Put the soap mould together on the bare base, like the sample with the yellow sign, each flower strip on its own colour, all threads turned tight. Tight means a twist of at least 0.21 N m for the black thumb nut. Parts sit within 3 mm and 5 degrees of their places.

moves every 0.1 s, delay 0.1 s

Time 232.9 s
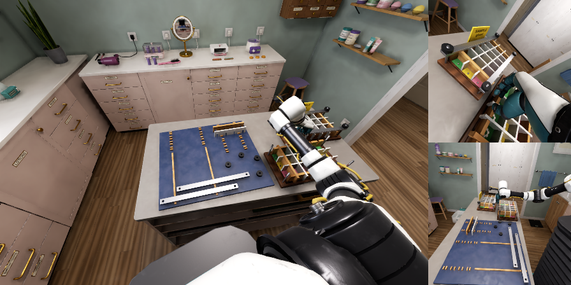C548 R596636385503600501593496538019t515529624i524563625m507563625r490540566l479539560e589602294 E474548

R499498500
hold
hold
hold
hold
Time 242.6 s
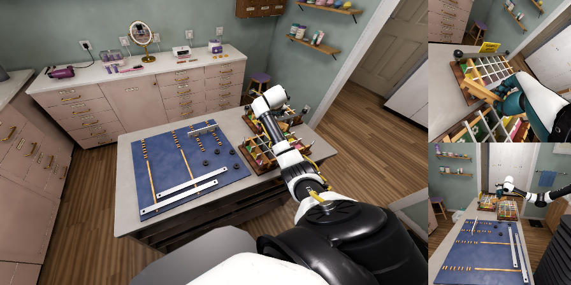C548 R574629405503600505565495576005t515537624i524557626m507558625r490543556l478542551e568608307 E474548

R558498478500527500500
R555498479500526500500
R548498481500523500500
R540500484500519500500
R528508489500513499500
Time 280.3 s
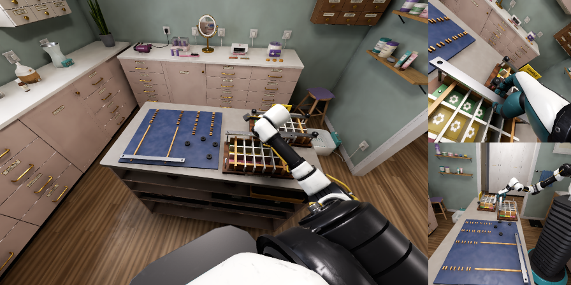C548 R553637388502600503510497599018t516532624i523565625m507565625r490542556l478542551e582611291 E474548

R500503501
R500502501
R499501499
R497499496
R498499497
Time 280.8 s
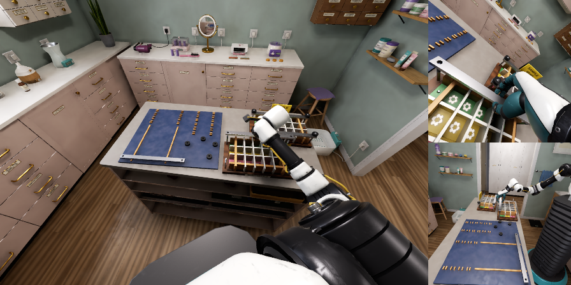C548 R553639388502600503510497599018t516532624i523565625m507565625r490542556l478542551e581612290 E474548

R499500500
R500502502
R500502500500500501500
R500502499
hold
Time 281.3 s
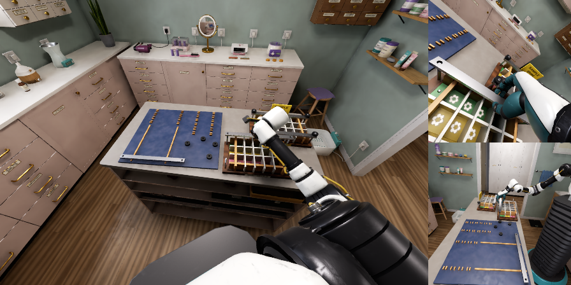C548 R553640388501600502510497599018t516532624i523565625m507565625r490542556l478542551e581612290 E474548

R499500500500499501500
hold
R499499501500499501500
R500499501500499500500
R500499501500498501500
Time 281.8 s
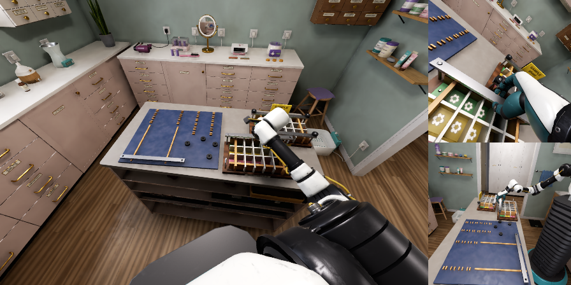C548 R553641389500600502509498600018t516532624i523565625m507565625r490542556l478542551e582612290 E474548

hold
R499499499501500501500
R499500498
hold
R499499498500501500500
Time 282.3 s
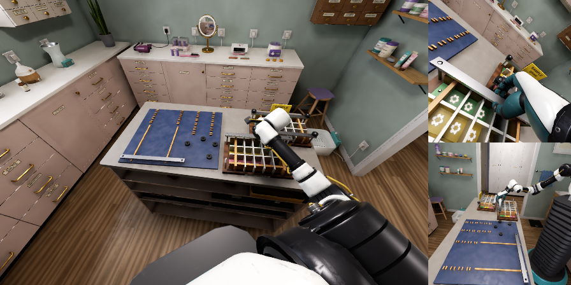C548 R553642389499600503508497600018t516532624i523565625m507565625r490542556l478542551e583612290 E474548

R499498499
hold
hold
R499501499
R499504499
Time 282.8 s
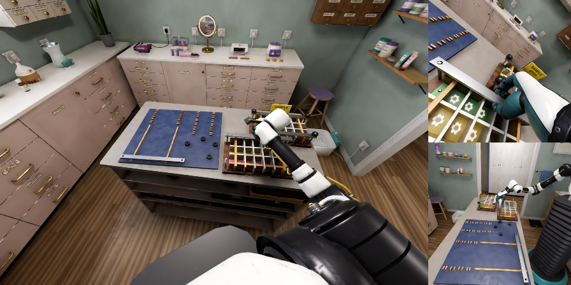C548 R553642389498600503509497600018t516532624i523565625m507565625r490542556l478542551e582612290 E474548

R499507499
R499507499
R499506499
R499505499
R499503499
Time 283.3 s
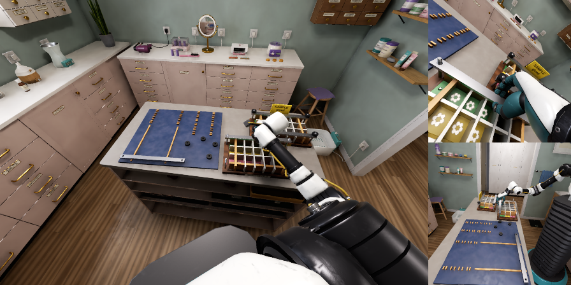C548 R553646389498600503509497600018t516532624i523565625m507565625r490542556l478542551e581614288 E474548

R499501499
R499499499
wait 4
Rt501505498i500497499m499498499
R499497499t500499500i500499500m500499500
Rt500498500i500502500m500502500
Rt500496500i500505500m501504500
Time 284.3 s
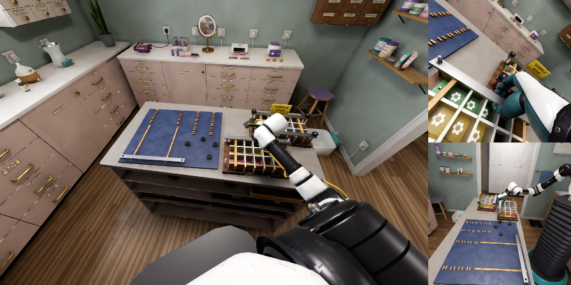C548 R553647389498600503509497600021t516530624i524565626m506566625r490542556l478542551e580614288 E474548

Rt500493500i500507500m500507500r500499502l500499501
R499497500t500493500i500505500m500505500r501497503l500500503
R499491500t500495501r500498506l500499503
R499484500r500499504l501498506
R499478499r500500503
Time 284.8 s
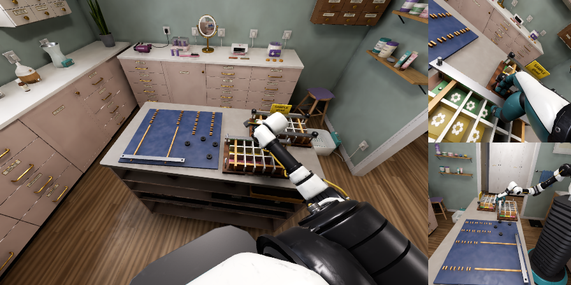C548 R553644389498600503509497600035t515522624i524572625m507572625r490540561l478540555e581613289 E474548

R499476499r500500502l500500503
R499478499r500500502l500500502
R499481499r500500502
R499488499r500500502
Rr500500502
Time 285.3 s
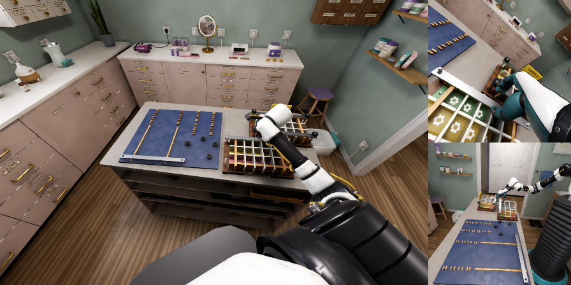C548 R553636389498600503509497600035t515522625i524572625m507572625r490540564l478539559e585609291 E474548

hold
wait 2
B500500503
B500500512
B500500525
B500501539
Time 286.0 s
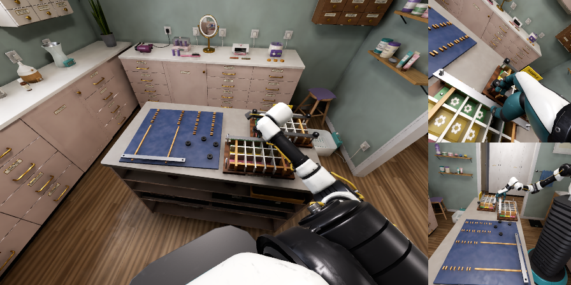C548 R553635389498600503509497600035t515522625i524572625m507572625r490540566l478539559e584609293 E474548

B500501552
B500501563
B500501571
B500501576
B500501579
